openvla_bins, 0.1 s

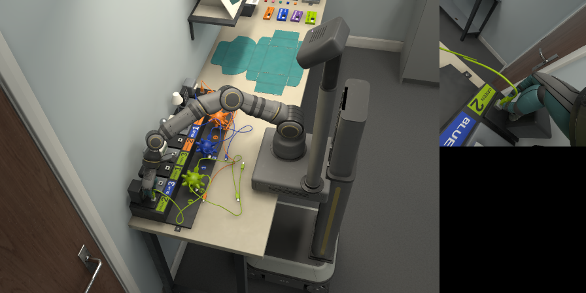R -255 179 1654, 2 66 75, -34 71 -62, 2, tips 12 28 105, 13 49 106, 6 37 55. Base. Camera 1491, -7 -64 -77

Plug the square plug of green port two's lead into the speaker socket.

127 128 128 127 128 128 0 129 129 127 129 127 127 128 128 128 128 128 128
